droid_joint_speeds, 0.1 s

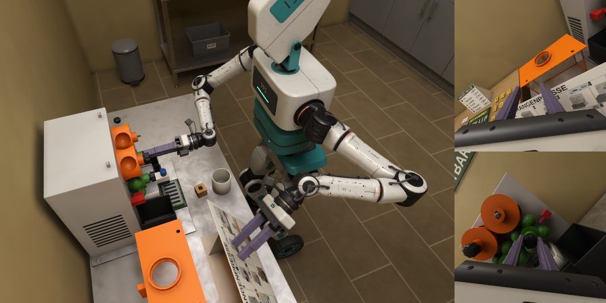R joints 54 20 -88 99 -36 -79 -25, 616 -32 255, 100 2 0, 1 -49 -87, 35. L joints 100 116 -94 138 48 -51 -164, 435 494 349, 84 23 -50, -6 -86 -50, 52. Torso joints 361. Base. Camera 598 834 1190, -23 -62 -75, -94 34 0

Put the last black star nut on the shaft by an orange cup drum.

[-0.31, -0.03, 0.37, 0.00, -0.19, 0.19, 1.62, 0.79, 0.00, 0.00, 0.00, 0.00, 0.01, 0.00, 0.00, 0.59, -0.001, 0.000, 0.000, 0.00]
